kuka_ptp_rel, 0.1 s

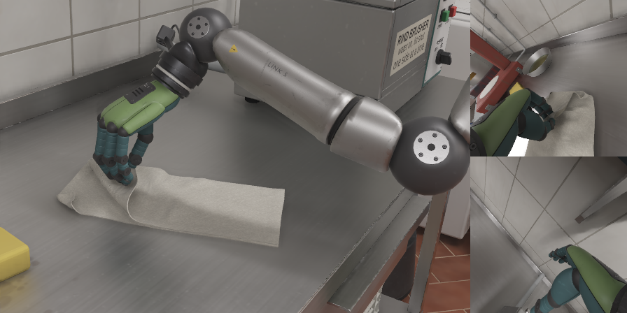R joints 98 16 -68 73 -120 93 -130, 663 -40 1239, 0 0 -100, 100 2 0, 96, tips 15 -12 123, 21 106 124, 4 106 125, -13 107 122, -28 104 102. L joints 36 30 -21 83 6 -86 53, 645 387 899, 2 3 -100, -73 -68 -3, 0, tips 16 -43 122, 21 -57 124, 5 -56 124, -12 -54 121, -28 -56 109. Camera 288 1147 1313, 23 -88 -42, -96 -28 7

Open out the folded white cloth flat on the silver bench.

L: PTP_REL {A1 1.97, A2 -0.24, A3 0.16, A4 -1.50, A5 0.50, A6 -0.36, A7 -1.09}
